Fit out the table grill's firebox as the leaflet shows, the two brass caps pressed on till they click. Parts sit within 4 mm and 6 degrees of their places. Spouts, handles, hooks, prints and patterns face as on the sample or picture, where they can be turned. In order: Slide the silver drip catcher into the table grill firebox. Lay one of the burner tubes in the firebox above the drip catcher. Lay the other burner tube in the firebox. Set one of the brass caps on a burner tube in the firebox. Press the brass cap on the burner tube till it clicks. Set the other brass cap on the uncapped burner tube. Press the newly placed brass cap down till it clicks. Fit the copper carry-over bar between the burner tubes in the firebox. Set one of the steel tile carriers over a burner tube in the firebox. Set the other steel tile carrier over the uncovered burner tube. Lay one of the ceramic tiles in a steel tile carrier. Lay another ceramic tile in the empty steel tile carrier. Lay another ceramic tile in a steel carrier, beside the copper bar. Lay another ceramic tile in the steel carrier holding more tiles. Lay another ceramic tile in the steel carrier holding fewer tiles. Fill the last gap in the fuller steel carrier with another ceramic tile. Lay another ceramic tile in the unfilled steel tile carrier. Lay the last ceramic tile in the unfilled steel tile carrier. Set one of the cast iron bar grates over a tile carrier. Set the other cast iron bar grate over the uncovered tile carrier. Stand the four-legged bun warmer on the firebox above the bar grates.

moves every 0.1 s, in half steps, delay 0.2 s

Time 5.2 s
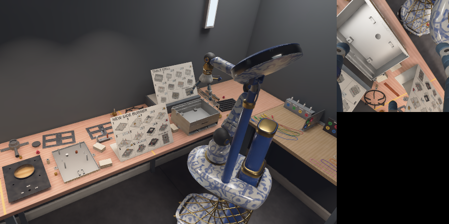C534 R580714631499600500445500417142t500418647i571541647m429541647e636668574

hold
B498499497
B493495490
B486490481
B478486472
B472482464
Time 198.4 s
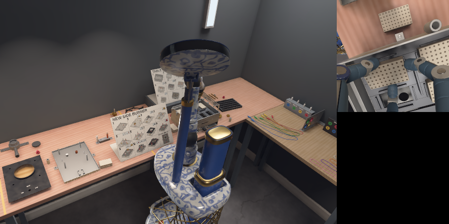C534 R562770637479598493525512596047t500467647i526514646m472516646e550664577

Rt500498500i501501500m498501500
Rt500498500i502501500m498501500
Ri504502500m497501500
Ri504503501m498501500
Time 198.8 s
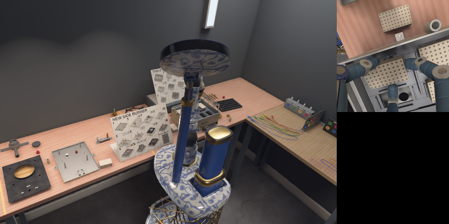C534 R562770637479598493525512596051t500464647i527515646m471517647e550664577

R502498501
R504484501
R508468503
R510454501
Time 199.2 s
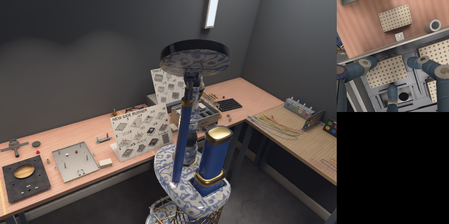C534 R562770637479598493525512596056t500463647i531517646m468518647e550664577

R512448502
R509452503
R508466503
R504482501
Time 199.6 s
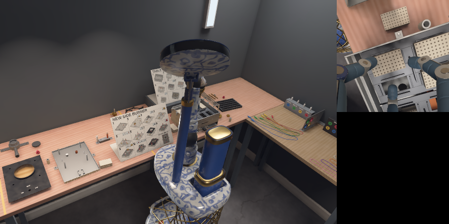C534 R564761637479598494525512596057t500463647i531518647m468518647e551663573

R502494501
hold
hold
R482500504501510498500t500495500i505503500m495503500
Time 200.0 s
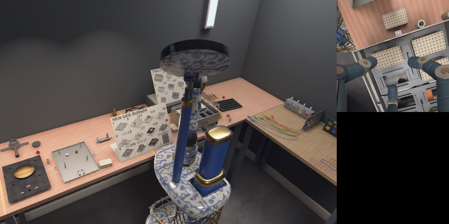C534 R565756637479598493525512596057t500463647i531518647m468518647e551663571

R459500507500522494500t500489500i510506500m491506500
R437500510499536491500t500485500i514508500m487508500
R422500514499546489500
R410504512498550489500
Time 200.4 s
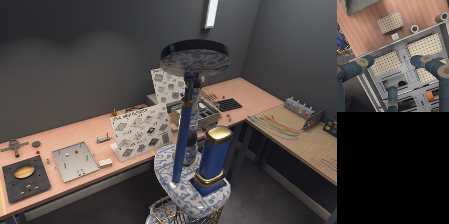C534 R559756639481598495536511593072t500455647i537521647m462522647e550662570

R403508512498550489500m497502500
R405520506498546487500t500499500
R414534498499538485500i501501500
R439550486500516487500
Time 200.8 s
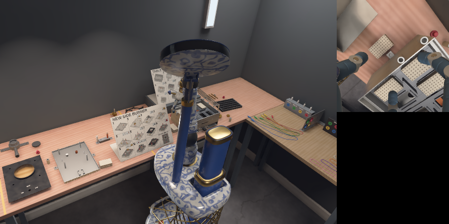C534 R539758641489599499568508573090t500447647i546526647m454526647e545662568

R468560476501494490500
R493548477503484492500
R504532482501484496500
R508516490501490498500
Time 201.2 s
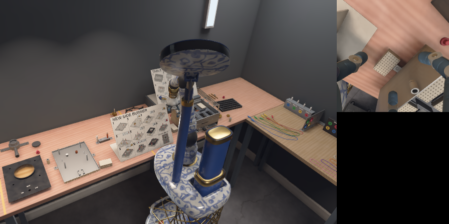C534 R529767639498600499575502566091t500447647i546527647m454527647e539663570

hold
hold
hold
R506520496
R512544489
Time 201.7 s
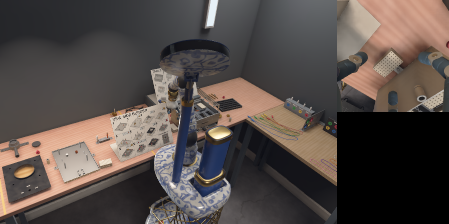C534 R530772636500600500569500572091t500447647i546527647m454527647e539663570

R515562486
R515570486499498502500
R510562491
R503544497
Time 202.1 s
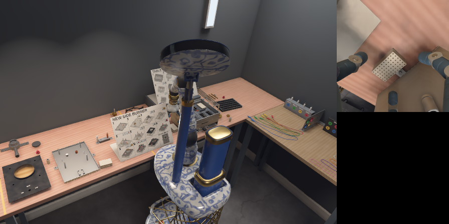C534 R532780634500600500569500572091t500447647i546527647m454527647e538664573

R500522500
R500506500
hold
hold
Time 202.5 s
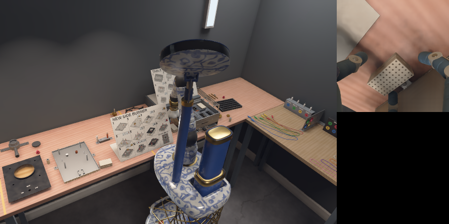C534 R533790633500600499569501572091t500447647i546527647m454527647e536667579

Rt500503500i498499500m502499500
Rt500508500i493496500m507496500
Rt500512500i490494500m510494500
Rt500512500i490494500m510494500
Rt500512500i490494500m510494500
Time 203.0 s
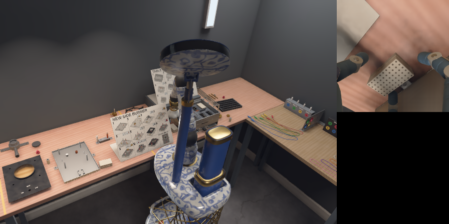C534 R533790633500600500569501572086t500450647i544526647m456526647e536667579

Rt500512500i489494500m511494500
Rt500502499i498499499m502499499
Rt500505499i493496498m507496498
Rt500508498i490494497m510494497
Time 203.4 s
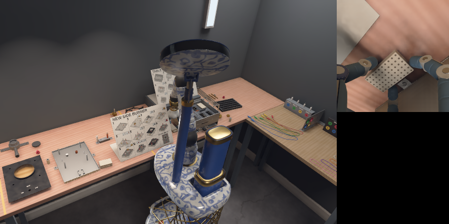C534 R533790633500600500569501572056t500466647i532518647m468518647e536667579

Rt500510498i489493497m512493497
Rm510494497
hold
hold
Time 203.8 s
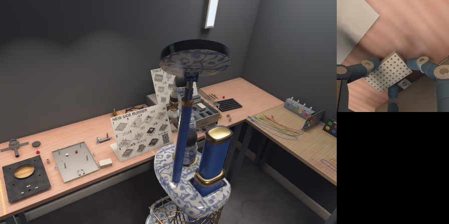C534 R533790633500600500569501572049t500468646i528517646m472517646e536667579

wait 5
R500496500
R503478499
R506454500
R513428500
R515406499
R519396500501500498500
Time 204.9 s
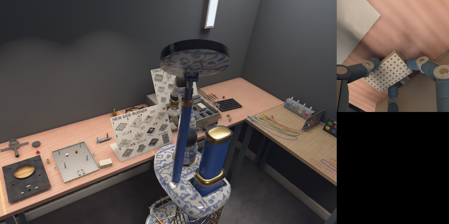C534 R533785633500600500569501572049t500468646i528517646m472517646e537665575

R528396505
R546408514501500496500
R568426525504498495500
R583454536505496491500
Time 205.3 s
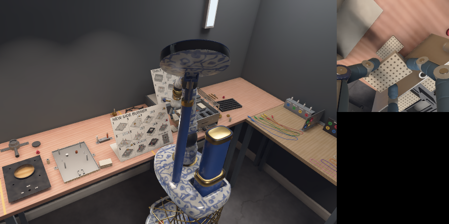C534 R538764633500600501569500573049t500468646i528517646m472517646e544660563

R595480545508496490500
R598498546508496490500
R598504546508496490500
R598506546510496491500
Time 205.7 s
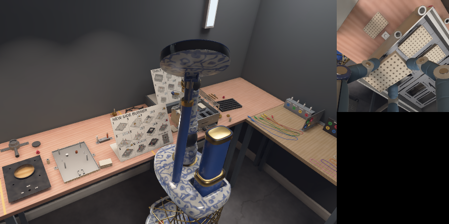C534 R555753641505600505567493574049t500468646i528517646m472517646e547660562

R600506547510496491500
R600504547510496491500
R598504548510496491500t500508497i492494497m508493497
R594506547510496491500
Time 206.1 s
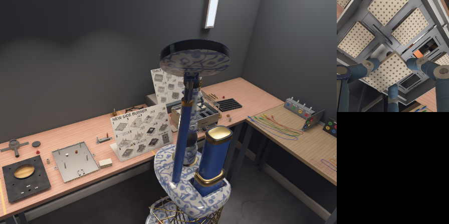C534 R574754649510599510564486575049t500468646i528516646m472517646e548662571

R587506542509496492500
R566504531506496494500
R545502522506498496500
R521500511
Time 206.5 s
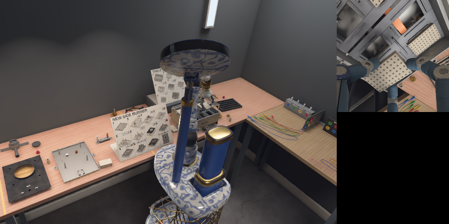C534 R597755660516597517561477576049t500467646i528516646m471516646e552666581

R507500504
R500500500501500498500
hold
hold
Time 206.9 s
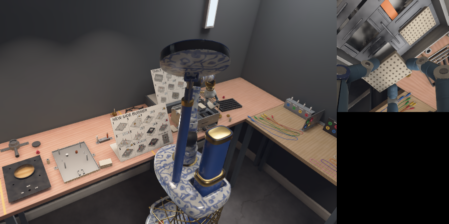C534 R604755663517597519560474576049t500467646i528516646m471516646e553668584

R503518499499498497500
R505538497495494496500
R506552500i493493498m509495497
R506554502
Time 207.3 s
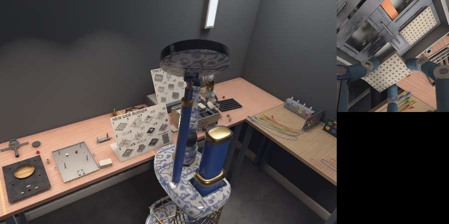C534 R604757663519596519559473576049t500467646i528516646m471516646e553668585

R503546503
R502532501
R501518498499500504500
R501506496496500507500
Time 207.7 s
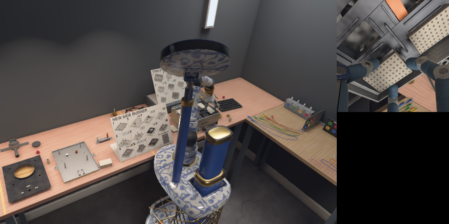C534 R605768663519597518557474578049t500467646i528516646m472516646e554671590

R501500498496500507500
hold
hold
Rt500506498i494495498m506495498
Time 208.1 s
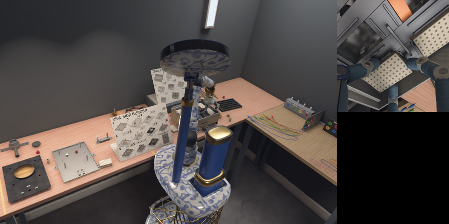C534 R605771663516597516558478578049t500468646i528516646m472516646e556673592

Rt500502499i498498499m502498499
Rt500499500i501500500m500501500
Rt500499500i501500500m499501500
Rt500498500i502501500m499501500
hold
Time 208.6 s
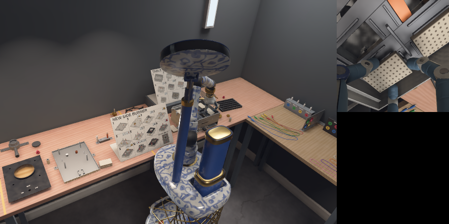C534 R605770663515598516558478578052t500466646i529517646m470517646e556673592

R499498497
R497484497t500499500i501501500m499500500
R496468494
R494452492t500499500i501500500
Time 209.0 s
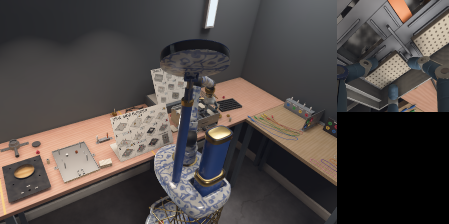C534 R605770663515598515558478579055t500465646i530518646m470518646e556672592

R492444491
R492450493
R494464494t500499501
R499482497
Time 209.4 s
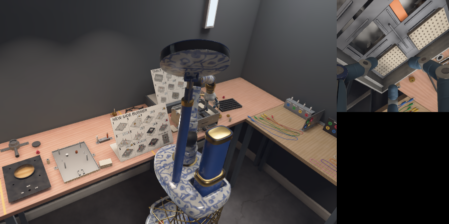C534 R604759661515598516558478579056t500464646i531518646m469518646e554669587

hold
R500500500m499500501
hold
R496500499t500498499i503502500m497502500
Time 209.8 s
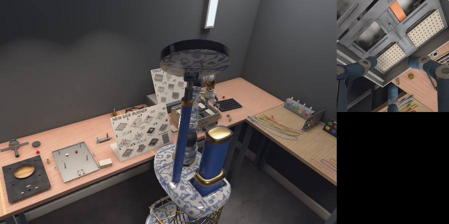C534 R603756661515598516558478579057t500463647i531518646m469518646e554668584

R480498497500504500500t500492500i508505501m493504500
R456496493499508502500t500487500i512507501m489507500
R428492488497512503500t500484500i514509500m486508500
R408490486496516505500t500485500i513508500m486508500
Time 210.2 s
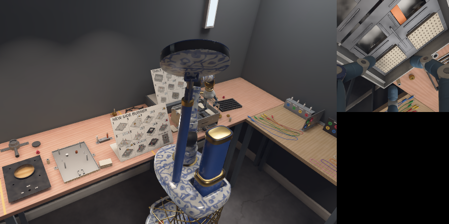C534 R600756660515598515560478577067t500458647i536521647m464521647e553668584

R398490484496518505500
R394490483496518507500
R391490484496518507500
R391490484496516507500
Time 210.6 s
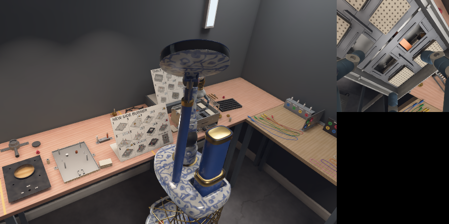C534 R580754657514598511569482570101t500441647i550529647m450529647e547665578

R392492482496516507500
R393496479497516508500
R394502475497514508500
R398512472495508509500
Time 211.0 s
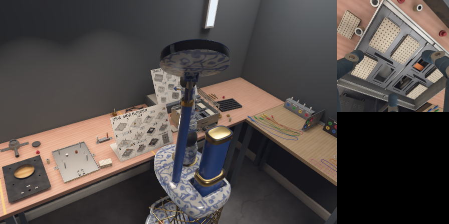C534 R556752653510599507578488561102t500441647i551530647m449530647e543663572

R404528465495500509500
R417546457495494509500
R444562454495484509500
R471570454493474508500
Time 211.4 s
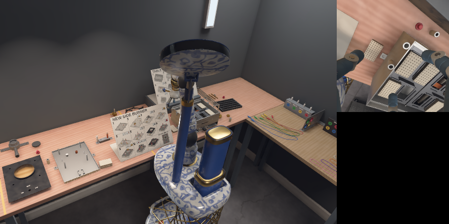C534 R534757646505600504581494558102t500441647i551530647m449530647e539663569

R493560464494476504500
R504542476497482503500
R504522489
hold
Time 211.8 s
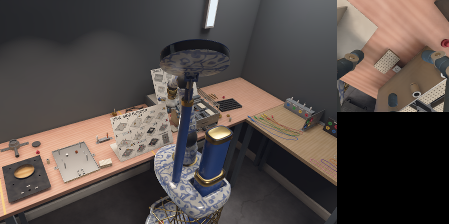C534 R528770637501600500571499570103t500441647i551530647m449530647e538663569

hold
hold
R506516496e490502505
R510534491500498500500
R511552485
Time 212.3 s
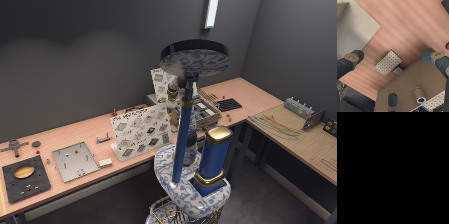C534 R529772636500600500570500572103t500441647i551530647m449530647e538663570

R514564484
R511564487
R507556492
R504544495499500502500
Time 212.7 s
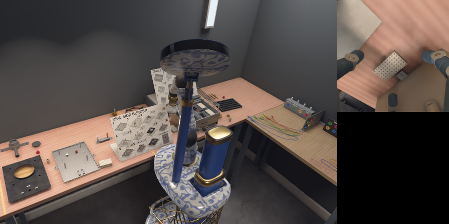C534 R531781634500600500569500572103t500441647i551530647m449530647e535665574

R501534498
R500518500500500500500
hold
hold
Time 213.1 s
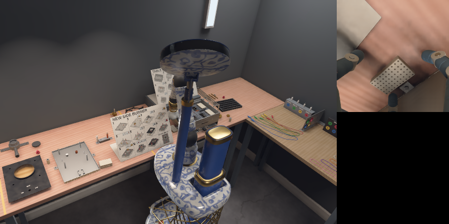C534 R532793633500600500569500572103t500441647i551530647m449530647e533668580

Rt500504500i499499500m502499500
Rt500510500i494496500m507496500
Rt500512500i491494500m510494500
Ri491495500m510494500
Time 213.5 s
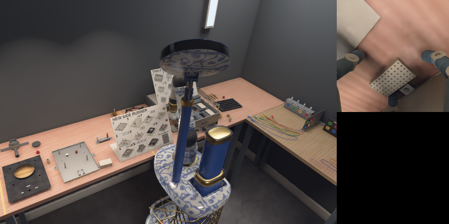C534 R532794633500600500569500572100t500443647i550529647m449529647e533668580

Rt500505500i490494500m510494500
Rt500504500i490494500m510494500
Rt500509500i489494500m511494500
Rt500512500i489494500m511494500
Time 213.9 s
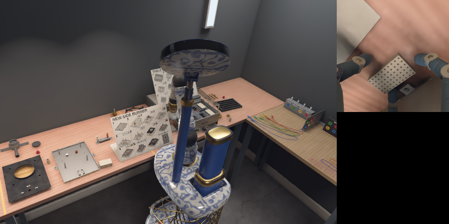C534 R532794633500600500569500572075t500454647i539523647m461522647e533668580

Rt500512500i495497500m505497500
Rt500506500i494497500m505497500
Rt500501499i498499499m501499499
Rt500503499i494496498m506496498
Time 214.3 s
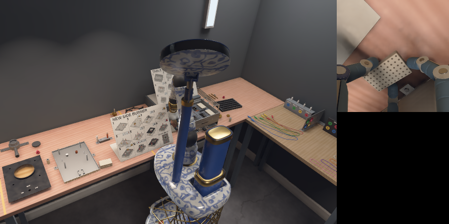C534 R532794633500600500569500572052t500466647i529517647m471517647e533668580

Rt500508497i490494496m510494496
Rt500510497i488493496m513493496
Ri489494496
Rm511494496
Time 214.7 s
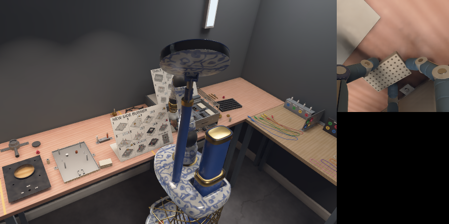C534 R532794633500600500569500572048t500467646i527516646m473516646e533668580

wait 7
Ri490494497m510493497
R500496500
R504478501
R508456501
R513428500
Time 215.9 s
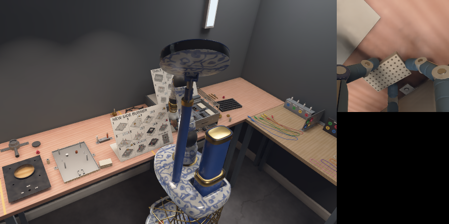C534 R532793633500600500569500572047t500467646i526516646m473515646e533668580

R515408501
R516396503
R520394505
R535398508501500496500
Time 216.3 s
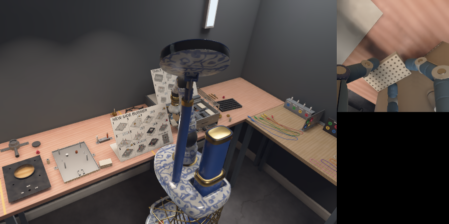C534 R534779633500600500569500572047t500467646i526516646m473515647e538663571

R551406513504498495500
R571426522506496496500
R588448528506494494500
R597468531509492492500
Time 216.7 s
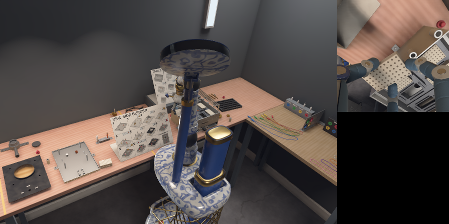C534 R543755635501600503568497573047t500467646i526516646m473515647e546659560

R599484531509492492500i491493497m511493496
R595504530509494492500
R581520528509494492500
R553530518
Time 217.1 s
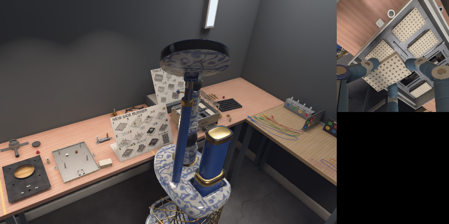C534 R565749641505599509564490577047t500467646i526515646m473515647e549659560

R525534508503498497500
R508524503
hold
hold
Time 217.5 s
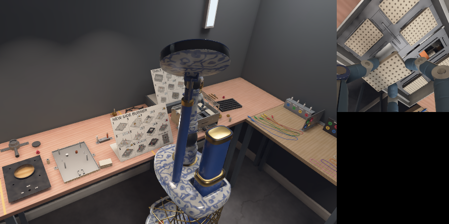C534 R575756645508599512561485578047t500467646i527515646m473515647e548661565

hold
R500516500500496500500
R500536500499492497500
R500550500499490497500
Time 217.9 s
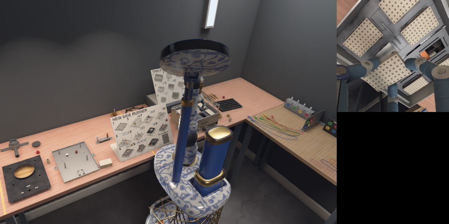C534 R575757645508599513561485578047t500467646i527515646m473515647e548661565

R500556500499490497500
R502546501499492497500
R500532500
R499516497499500504500
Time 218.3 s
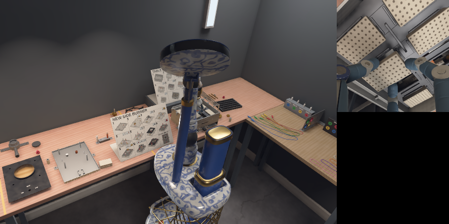C534 R575768645509599512555485582047t500467646i527515646m473515647e547662571

R499504496497500508500
R499500496i491494497m510492496
hold
hold
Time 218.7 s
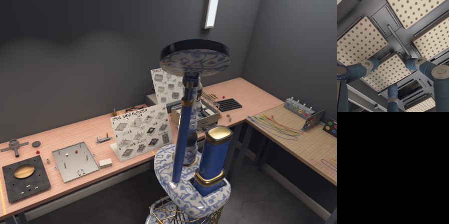C534 R575771644507599511555487583047t500467646i527515646m473515647e547663574

hold
Rt500505499i496497499m505496498
Rt500501500i499500500m501500500
Rt500499500i501500500m499500500
Rt500498500i501501500m499500500
Rt500498500i502501500m498500500
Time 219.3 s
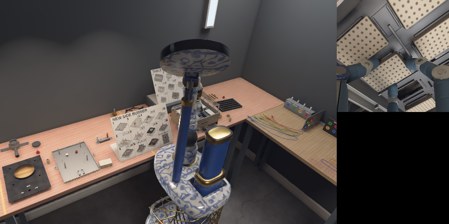C534 R575771644506599511555487583049t500466647i527516647m472516647e547663574

Rt500497500i502501500m498501500
Rt500499500
hold
hold
